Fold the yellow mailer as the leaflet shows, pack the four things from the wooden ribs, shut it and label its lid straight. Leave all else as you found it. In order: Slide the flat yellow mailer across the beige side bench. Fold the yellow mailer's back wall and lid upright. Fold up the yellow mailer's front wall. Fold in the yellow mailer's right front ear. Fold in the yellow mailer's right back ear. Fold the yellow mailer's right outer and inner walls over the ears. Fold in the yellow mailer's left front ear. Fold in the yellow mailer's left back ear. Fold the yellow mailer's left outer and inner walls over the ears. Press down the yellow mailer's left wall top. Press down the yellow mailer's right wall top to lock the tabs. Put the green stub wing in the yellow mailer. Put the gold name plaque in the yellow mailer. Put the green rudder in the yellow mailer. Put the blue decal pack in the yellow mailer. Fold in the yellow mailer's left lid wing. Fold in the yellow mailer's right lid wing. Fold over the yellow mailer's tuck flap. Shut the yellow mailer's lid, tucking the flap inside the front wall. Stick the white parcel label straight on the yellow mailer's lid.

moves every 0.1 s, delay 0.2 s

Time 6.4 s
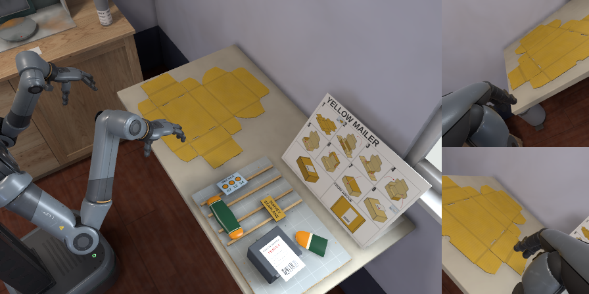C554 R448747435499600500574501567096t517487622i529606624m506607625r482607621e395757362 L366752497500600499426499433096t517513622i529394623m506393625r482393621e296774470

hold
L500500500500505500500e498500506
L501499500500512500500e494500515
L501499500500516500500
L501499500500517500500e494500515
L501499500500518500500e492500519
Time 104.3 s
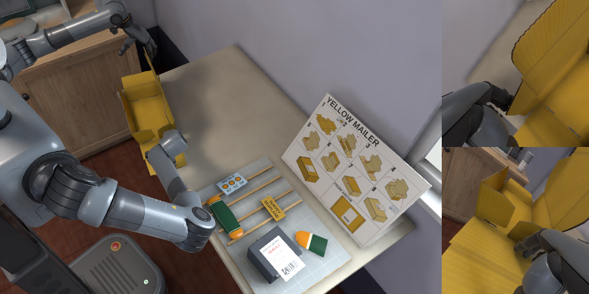C554 R451787455500600503483498599096t517489622i529605624m506607625r482607621e478715348 L415745541470595496406469485096t517513622i528400625m506393624r482393621e331706499

Li500504501
hold
Rt503503500m500502500 Li500504501
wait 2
Rm500501501
hold
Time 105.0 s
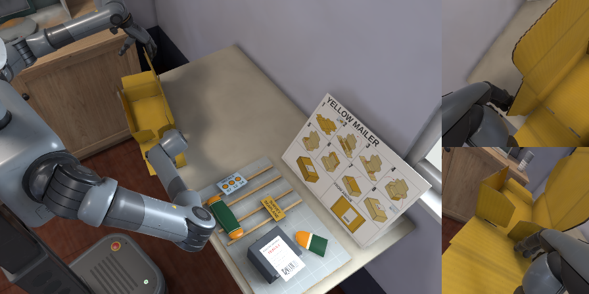C554 R451787455500600502483498599096t517488621i529605624m506608624r482607621e478715348 L415745541470595495406470485096t517513622i528402625m506393624r482393621e331706499

hold
Rm500500502
hold
hold
Rm500500502
hold
Rm500500502
hold
hold
hold
hold
Li500502500
Rm500499502
hold
Li500503501
hold
Li500504501
hold
Rt502504501
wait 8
Rm500499501
hold
hold
hold
Rt502504501
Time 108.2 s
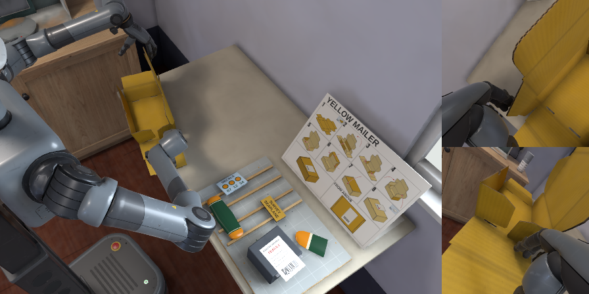C554 R451787456500600502483498599096t517488621i529605624m506607624r482607621e478715348 L415745541470595495406470485096t517513622i528402626m506393624r482393621e331706499

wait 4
Rm500499502
hold
L502502506t500497501i500503501m500503500r500503500
L506502521t500492502i500499500m500509500r501509500
L507502537t500488502i500498499m500513500r501512500
L493503539t500490501i500497499m500512500r501512500
L476503530t500488500m500512500r501512500
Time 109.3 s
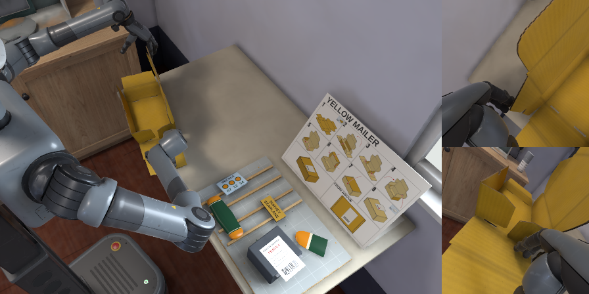C554 R451787455501600502483498599096t517488621i529605624m506608624r482607621e478715348 L416744546470595495406469485091t517508623i528402626m506399624r483399621e333705499

L461503512t500490500i500498500m500512500r501512500
L456504494t500489500m500512500r501512500
L464508478500501500500t500488500m500512500r501512500
L478513466500502499500t500490500m500510500r501510500
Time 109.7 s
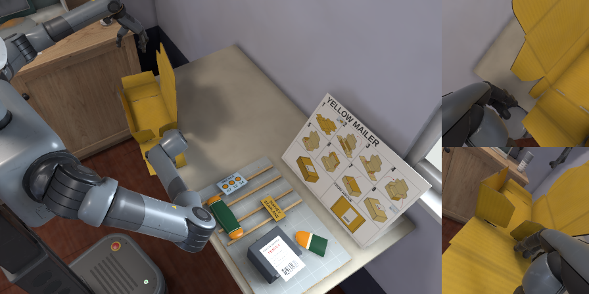C554 R451787456500600503483498599096t517488621i529605624m506607625r482607621e478715348 L404745554470595495406469485071t517495624i529399625m506415624r484415621e331703500

L493519457t500490500m500505500r500505500
L502522453t500501500i500502500m500501500r499493500
L508524452499499499500t500490498i499510501m500503499r499493500
L510525453499497499500t500499500i500504500m500502500r500503500
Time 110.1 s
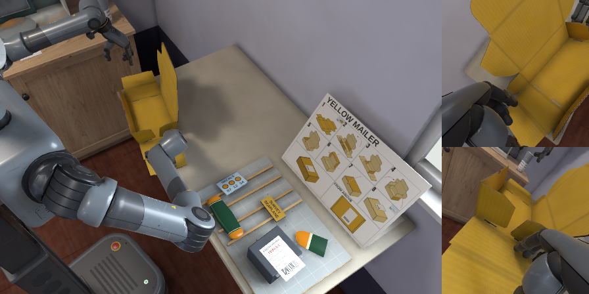C554 R451787456500600503483498599096t517488621i529605624m506607625r482607621e478715348 L395750538471596497405471486054t517483624i529399625m506425624r485425621e312705494

L510526456499497499500t500497500i499506499r500505500
L510527461499497500500i499508499
L508529471499498500500i499510499r500503500
L506532483i499511500
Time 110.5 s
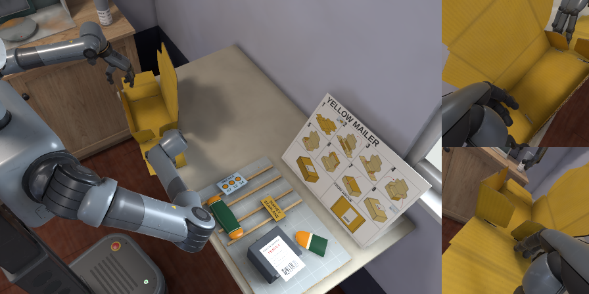C554 R451787456500600503483498599096t517488621i529605624m506607625r482607621e478715348 L398760517473596496405473483046t517480624i528407625m506427624r485424621e305711487

L503535493i499512500
L502533500t500496499i500503500m500501500
L502522502t501482496i499507499m500505499
Lt500501500i500503500m500499500
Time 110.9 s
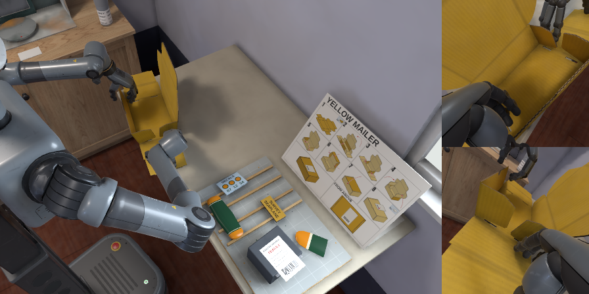C554 R451787456500600503483498599096t517488621i529605624m506607625r482607621e478715348 L400774509473596495406472482039t517480624i526421625m506427624r485426621e305716483

Li500505500m500498500
Lt499510502
Li500502500
hold
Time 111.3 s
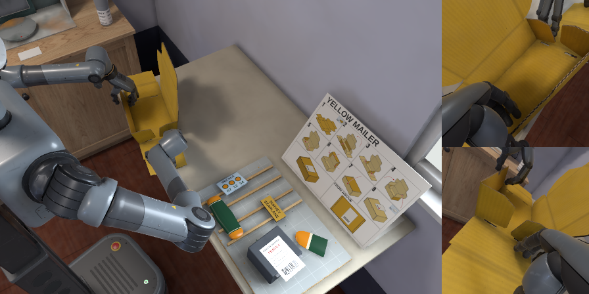C554 R451787456500600503483498599096t517488621i529605624m506607625r482607621e478715348 L400777509473596495406473482035t517478623i526426625m506427624r485427621e305718482

L502502503
L503503505
Rm500498501
hold
hold
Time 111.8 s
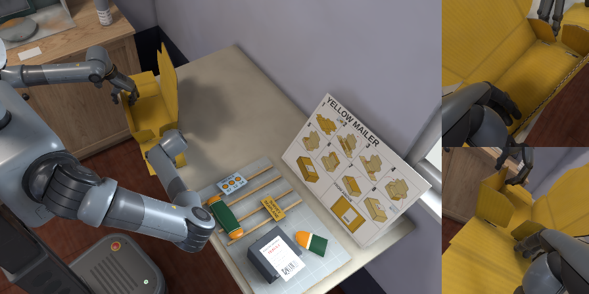C554 R451787456500600503483498599096t517488621i529605624m506607625r482607621e478715348 L400777510473596495406473482036t517480624i526427624m506426624r485427621e306718482

Lt500496500i500502500m500502500r500503500
Rm500498502 Lt500494500i500504500m500504500r500505500
Li500504500m500504500
Lt500495500i500504500m500504500r500505500
Lt500495500i500504500m500504500r500505500
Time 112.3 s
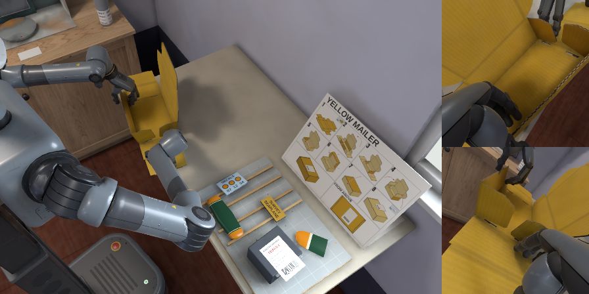C554 R451787456500600502483498599096t517488621i529605624m506607624r482607621e478715348 L400777510473596495406473482030t517476624i526429624m506429624r485430621e306718482

Li500504500m500504500r500505500
Lt500495500i500504500m500504500r500505500
Lt500495500i500504500m500504500r500505500
Lt500495500i500504500m500504500r500505500
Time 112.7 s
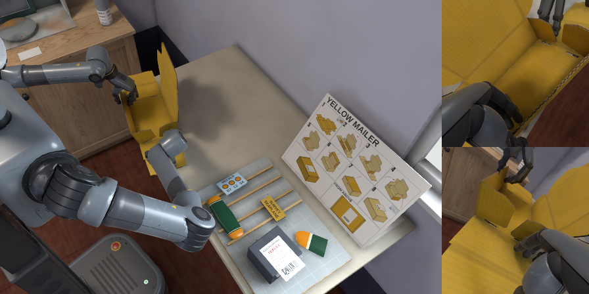C554 R451787456500600502483498599096t517488621i529605624m506607624r482607621e478715348 L400777510473596495406473482020t517471624i525434624m506434624r486436621e306718482

Rm500498503 Lt500495500i500504500m500504500r500505500
Lt500495500i500504500m500504500r500505500
Lt500500499i500505500m500504500r500505500
Rm500498502 Li500501500m500504500r500505500
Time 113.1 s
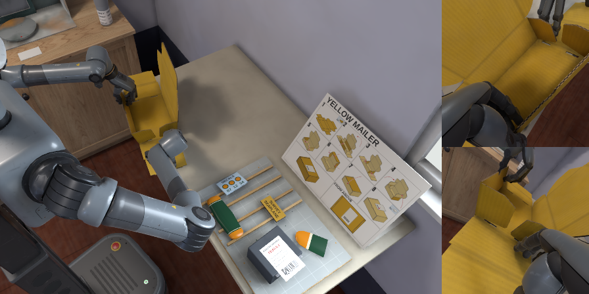C554 R451787456500600502483498599096t517488621i529605624m506607625r482607621e478715348 L400777510473596495406473482010t517465624i525439625m506439624r486442621e306718482

Lt500502500i500499500m500505501r500505500
Lm500505500
Li500499500m500505500
Rm500498501 Lt501487496i499508498m500503498r500499500
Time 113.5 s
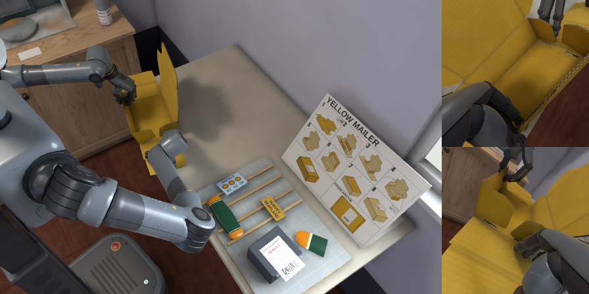C554 R451787456500600503483497599096t517488621i529605624m506607625r482607621e478715348 L400777510473596495406473482008t517467624i525439625m506443625r487448621e306718482

L501503503t503475490i499515495m500507496r500499500
Lt504466484i498520492m500510494
Lt504473487m500512493
Li498520491m500514493r500501500
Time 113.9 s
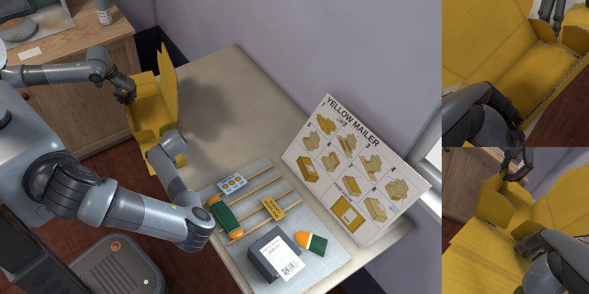C554 R451787456500600503483498599096t517488621i529605624m506607625r482607621e478715348 L401777510474596495405473482001t517460622i524442624m506443625r487448621e306718482

Lr500506497
hold
hold
R502513498
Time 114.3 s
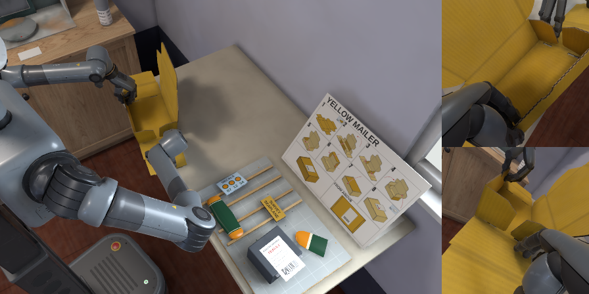C554 R451787456500600502483498599096t517488621i529605624m506607624r482607621e478715348 L401777510474597495405474482000t517459621i524442624m506444625r487448621e306718482

R502502498
R502488500 L499504502
R501475503t500499500m500495501 L502509503
R498469503t499496500m500500499 L505514503
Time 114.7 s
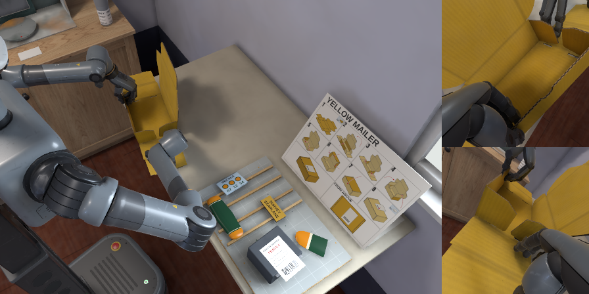C554 R451786455500600500483500599096t519491622i529605624m506608625r482607621e479715348 L401777511474596495405474482000t517459622i524443624m506445625r487450620e306719482

R499481501t498496500 L502513502i499517492m500509495r500502499
R500494502m500502499 L500511502t504471486i499513494m500505497
R502501503 L500511502
hold
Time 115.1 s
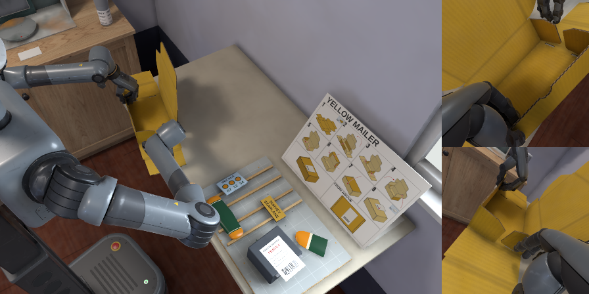C554 R450776455500600499484501599096t517487622i529605624m506606625r482607621e481710349 L403778511474596495405474481000t517462622i524447622m506449622r487452619e308720483

hold
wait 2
R501502503
hold
R501502503
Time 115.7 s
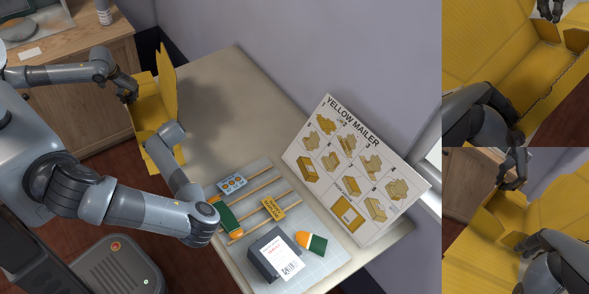C554 R450776456500600499484501599096t517487622i529605624m506607625r482607621e481710349 L403778511474596495405473481000t517462622i524447622m506449622r487452619e308720483

R501502503
hold
R498504490504500500500t500505502i499494501m500495500r501494500e499501484 L499511501500500500500
R491508468511501502500t500510502i499489501m500489500r501489500 L498510501500500498500
R485511451516502503500t500511502i499489501m500488500r501488500 L498510501501500497500
R483510446517502503500t500511500i499492499m500488500r501488500 L498510501
